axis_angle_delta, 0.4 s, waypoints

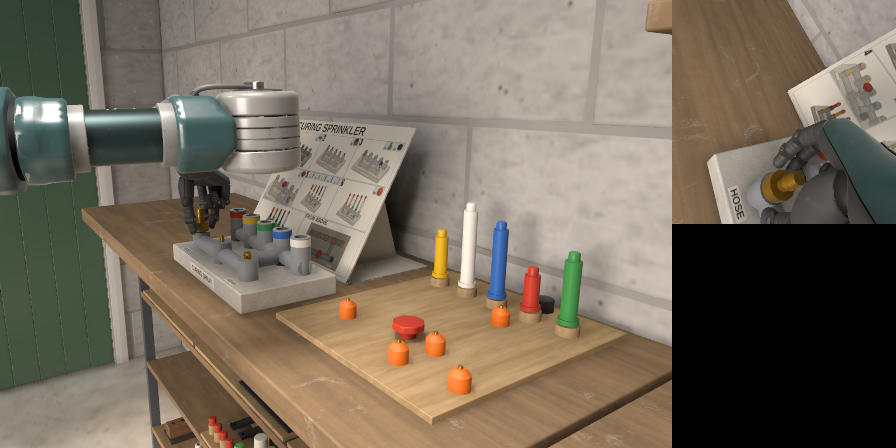R 496 -457 83, -1 0 -100, 84 -54 -1, 39, tips 15 20 124, 24 74 126, 6 73 126, -10 40 66, -22 39 59. Base. Camera -563 -398 322, 93 -29 -23, -30 -95 0

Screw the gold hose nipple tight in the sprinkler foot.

position: 0.1 -0.1 0.0; rotation: 0.01 -0.02 1.00 31.6; gripper: 3.8; thumb: 0.0 0.0 0.0; index: 0.0 0.0 0.0; middle: 0.0 0.0 0.0; ring: 0.0 0.0 -0.1; little: 0.0 0.0 0.0
base: 0.0 0.0 0.0
